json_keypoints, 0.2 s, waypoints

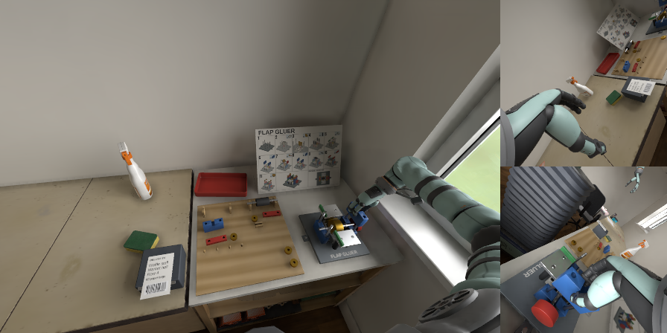R 342 -557 848, 2 1 -100, 15 99 1, 15, tips 13 25 105, 17 53 105, 4 53 105. L 358 379 1120, 0 0 -100, -87 50 0, 64, tips 13 -1 104, 17 -78 106, 3 -77 105. Base. Head -22 36. Camera 127 -33 1399, 69 -30 -66, -37 -93 4
{"right": {"points": [339.4, -557.9, 967.5, 339.1, -573.9, 847.3, 344.2, -539.4, 847.8], "thumb": [12.8, 25.3, 104.6], "index": [17.2, 52.9, 104.7], "middle": [3.9, 52.5, 104.8]}, "left": {"points": [357.8, 378.4, 1239.5, 321.5, 399.6, 1119.5, 394.3, 357.9, 1119.5], "thumb": [12.8, -1.3, 104.5], "index": [17.4, -78.1, 105.6], "middle": [3.0, -77.4, 104.9]}, "base": [0.0, 0.0, 0.000], "head": [-0.383, 0.627]}

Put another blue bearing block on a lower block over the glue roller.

{"right": {"points": [339.9, -558.0, 948.1, 340.8, -566.9, 828.0, 343.7, -547.1, 828.2], "thumb": [14.0, 42.8, 98.8], "index": [16.9, 44.3, 101.9], "middle": [4.1, 44.9, 101.3]}, "left": {"points": [357.8, 378.3, 1239.5, 321.6, 399.5, 1119.5, 394.4, 357.8, 1119.6], "thumb": [12.9, -1.2, 104.5], "middle": [3.0, -77.4, 104.8]}, "head": [-0.381, 0.628]}
